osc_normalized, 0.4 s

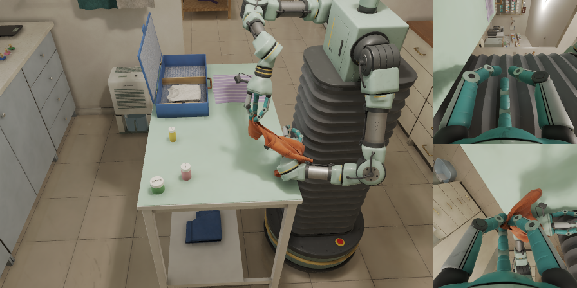R 435 200 1103, 20 30 -93, -87 -38 -31, 0, tips 0 -3 147, 1 10 146, -11 2 149. L 247 64 919, -21 -98 0, 48 -10 87, 15, tips 0 16 147, 14 -8 147, -13 -8 146. Base. Camera 616 1196 1855, -4 -75 -66, -100 5 -1

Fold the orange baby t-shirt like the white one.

[-0.024, 0.005, -0.185, 0.000, 0.000, 0.000, 0.30, 0.000, 0.000, 0.000, 0.000, 0.000, 0.000, 0.000, 0.000, 0.000, -0.071, 0.018, -0.017, -0.002, 0.004, -0.002, 0.78, 0.000, 0.000, 0.000, 0.000, 0.000, 0.000, 0.000, 0.000, 0.000, 0.000, 0.000, 0.000]
